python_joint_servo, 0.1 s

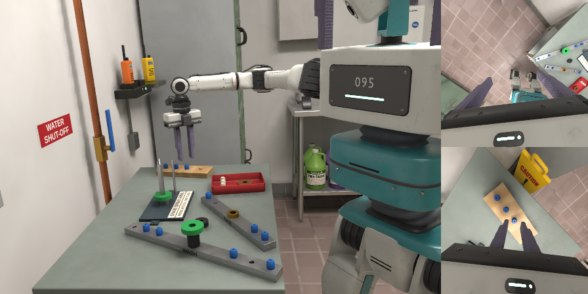R joints 109 101 -108 82 86 -90 -109, 288 -667 72, 0 0 -100, -100 0 0, 34. L joints 155 31 -119 80 141 -110 60, 381 206 456, 0 -1 -100, 29 -96 1, 128. Torso joints 365. Base. Camera 787 524 459, -46 -85 -27, -87 49 -6
right.servo_j([1.898, 1.769, -1.877, 1.425, 1.501, -1.579, -1.903])
right.gripper.move(0.034)
left.servo_j([2.713, 0.546, -2.072, 1.389, 2.463, -1.927, 1.055])
left.gripper.move(0.128)
torso.move(0.365)
base.move(0.000, 0.000, 0.000)

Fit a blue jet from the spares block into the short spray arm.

right.servo_j([1.895, 1.767, -1.879, 1.423, 1.504, -1.574, -1.912])
